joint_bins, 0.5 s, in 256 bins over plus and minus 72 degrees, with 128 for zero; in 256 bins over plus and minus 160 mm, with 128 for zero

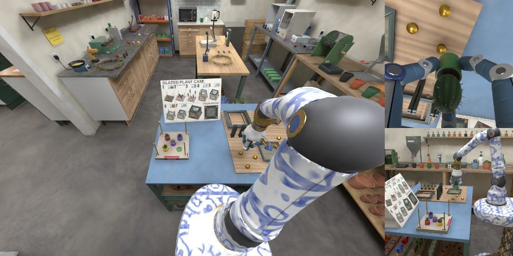R joints 34 6 12 123 -2 49 -98, 389 -133 1048, 3 -1 -100, 21 98 -1, 29, tips 0 -22 146, 20 11 146, -19 11 146. Torso joints 583. Base. Head 0 49. Camera 18 151 1605, 66 0 -75, 0 -100 0

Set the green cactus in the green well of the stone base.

111 122 143 127 129 135 130 25 128 128 128 128 128 128 128 128 128 128 128 128 128 128 128
